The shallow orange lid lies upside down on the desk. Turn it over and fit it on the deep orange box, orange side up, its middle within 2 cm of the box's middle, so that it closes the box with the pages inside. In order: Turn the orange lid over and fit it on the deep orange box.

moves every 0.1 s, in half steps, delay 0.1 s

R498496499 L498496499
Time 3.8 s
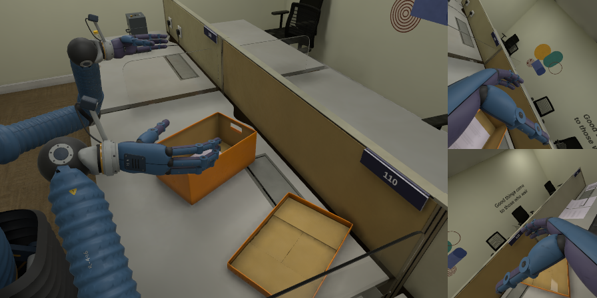C538 R479592381558517580581501441116t515473639i523611642m506611642r489611637e465660266 L443583503599495491490479403116t515527639i523389642m506389642r489389637e342676546

R498500503499500502500t500503501i500496500m500496500r500496500
R494506513496502502500t500506502i500493500m500493500r500493500
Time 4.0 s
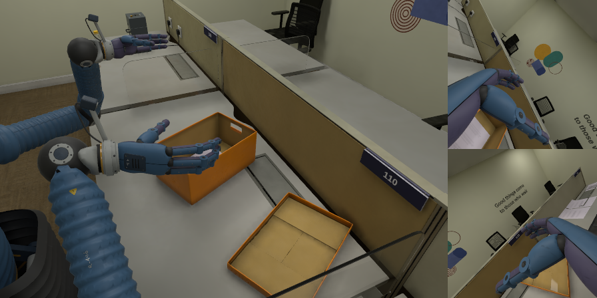C538 R479592382558517580581502441116t515474639i523610642m506610642r489611637e466660267 L443583503599495491490479403116t515527639i523389642m506389642r489388637e342676546

R490516527493502507500t500509502i500490500m500490500r500490500
R489524545488504511500t500510501i500490500m500489500r500489500
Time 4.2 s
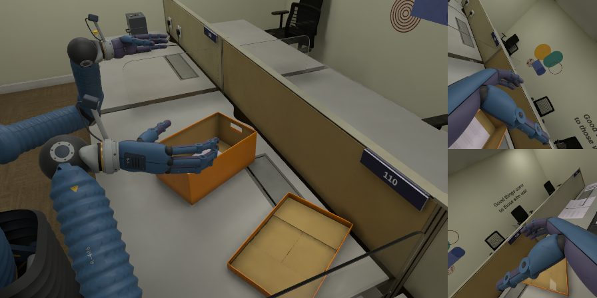C538 R478594383558519579580501440113t515477640i523605642m506606642r489606637e466660268 L443583503599495491490479403116t515527639i523389642m506389642r489389637e342676546

R488534556484506514500t500509503i500489500m500489500r500489500e524486567
R490538562483506515500t500509501i500489500m500489500r500489500e521468558
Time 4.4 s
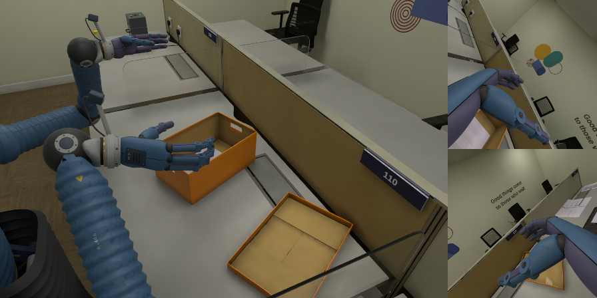C538 R477597389558526577579502439099t515484641i523599642m506599642r490599637e468659274 L443583503599495491490479403116t515527639i523389642m506389642r489389637e342676546

R492542561482504517500t500512501i500489500m500489500r500490500e510424525 L497496498
R498548564478504520500t500513500i500489500m500489500r500489500e505388503
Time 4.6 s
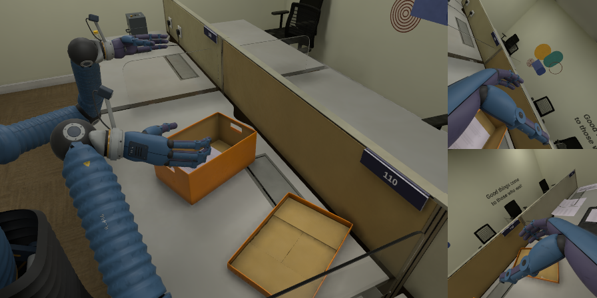C538 R477603396558534574578503437087t515490643i523591642m506592642r490592637e471655281 L443584504599495491490479403116t515527639i523389642m506389642r489389637e342676546

R506554565475506522500t500505499i500489500m500489500r500489500e503382511
R516562564472506525500t500503500i500489500m500489500r500489500e503406530
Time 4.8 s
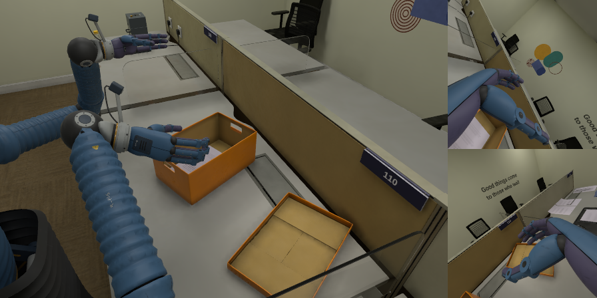C538 R477609403557544569576503435072t515498643i523584642m506585642r490585637e471643282 L443583503599495491490479403116t515527639i523389642m506389642r489389637e342676546

R525566563472504525500t500503498i500489500m500489500r500489500e504438543
R533568556471502524500t500506499i500489500m500489500r500489500e506466546
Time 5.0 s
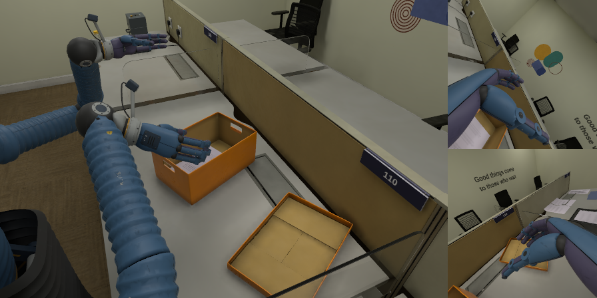C538 R479617410554556563574504433066t515496643i523577642m506578642r490578637e472632285 L443583503599495491490479403116t515527639i523389642m506389642r489389637e342676546

R541570547471502524500t500506500i500489500m500489500r500489500e506482546
R548570540471500520500t500507501i500490500m500489500r500489500e499462535
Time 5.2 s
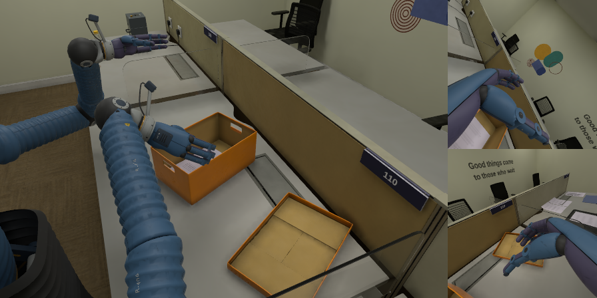C538 R483626416549567555573503432055t515500643i523570642m506571642r490571637e472628290 L443584504599495491490479403116t515527639i523389642m506389642r489388637e342676546

R553570536472498518500t500510501i500495500m500495500r500495500e494436525
R559570527471500517500t500510501i500496500m500496500r500496500e490426524
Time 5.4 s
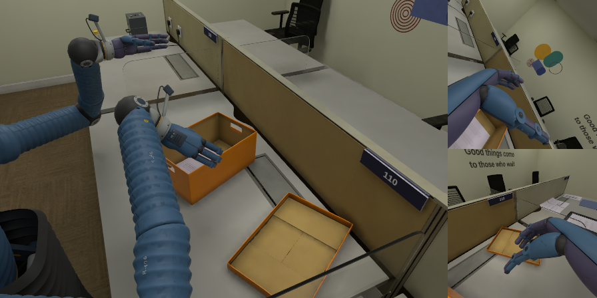C538 R488634420544576548573500432044t515505643i523564642m506564642r490564638e472624294 L443583503599495491490479403116t515527639i523389642m506389642r489389637e342676546

R562574522472498515500t500511501e489434529
R565572517472498511500t500511501e496464537 L499496497
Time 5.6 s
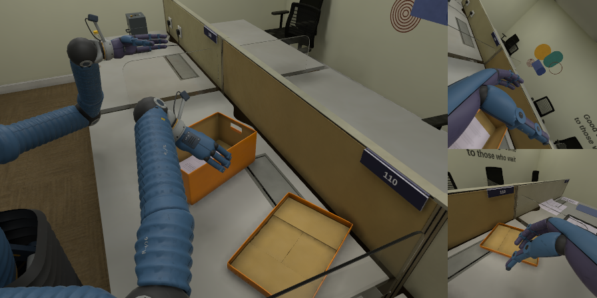C538 R494643423539584539573497432036t515511644i523562642m506562642r490563637e471615297 L443583503599495491490479403116t515527639i523389642m506389642r489389637e342676546

R567574509471496508500t500504500i500497499m500498499e505502538
R567576506472496506500t500512501i499492498m500496499e509520543
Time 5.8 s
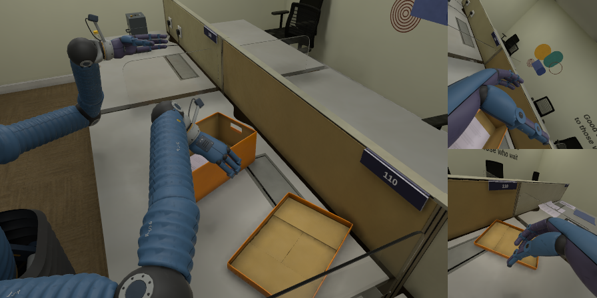C538 R502652424535589530574493433028t515518645i523561642m506561642r490562637e470610300 L443584504599495491490479403116t515527639i523389642m506389642r489389637e342676546

R566578501472496504500t500501500i500501500m500501500e509524543
R562580499471496501500t500501500i500502501m500501501e509526543
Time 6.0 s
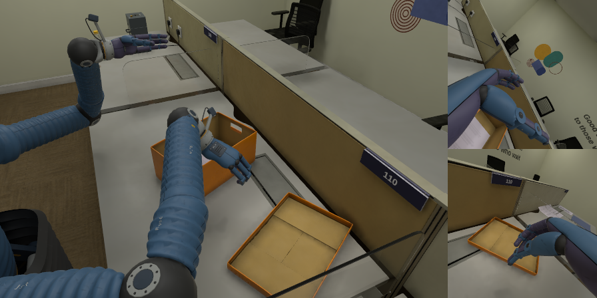C538 R509661424532592520575488435020t515522645i522557641m506559641r490562637e471612304 L443584503599495491490479403116t515527639i523389642m506389642r489389637e342676546

R559580497471496498500t500498499i501505501e509528543
R553580495470494495500m500501500e506524551
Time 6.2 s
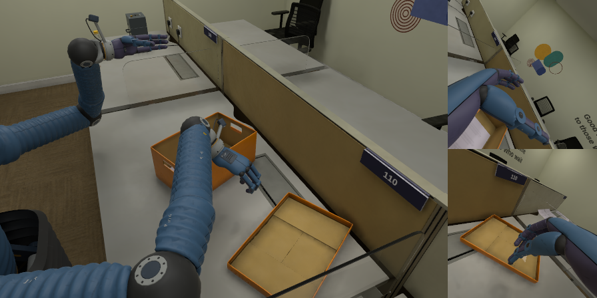C538 R516670424531594510576481438025t515521645i523560642m506561642r490562637e472614309 L443583503599495491490479403116t515527639i523389642m506389642r489389637e343676546

R547588492468494492500i500501500e506530551
R539588491467496489500e505532553
